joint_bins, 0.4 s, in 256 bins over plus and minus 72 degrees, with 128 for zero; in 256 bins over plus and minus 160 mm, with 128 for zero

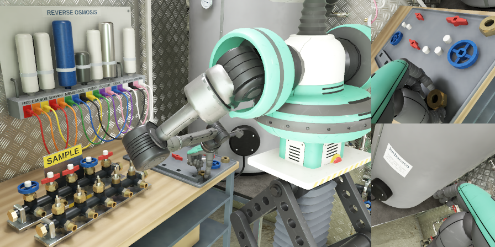R joints 66 118 -15 137 106 -94 58, 264 -355 486, -1 0 -100, 88 -48 -1, 96, tips 15 -12 123, 21 106 124, 4 106 125, -13 107 122, -28 104 102. L joints 43 36 -84 114 8 -75 78, 379 32 19, 0 1 -100, -99 11 0, 17, tips 15 -25 124, 15 -70 125, 7 -43 74, -10 -40 66, -22 -39 59. Torso joints 335. Base. Camera -505 753 597, 77 -56 -32, -58 -81 1

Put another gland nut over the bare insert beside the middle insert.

128 128 128 128 128 128 128 255 128 128 128 128 128 128 128 128 128 128 128 128 128 128 128 133 143 133 143 138 126 125 0 129 121 126 129 136 126 128 128 124 128 128 124 129 128 125 128 128 128 128
